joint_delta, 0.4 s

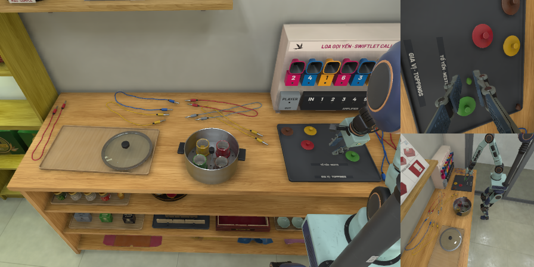R joints 13 27 1 132 60 7 -172, 466 -61 83, 32 5 -95, 93 17 32, 26. Torso joints 402. Base. Camera -319 443 1006, 68 4 -73, 3 -100 -3

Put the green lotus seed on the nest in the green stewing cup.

R656521620499441464480500
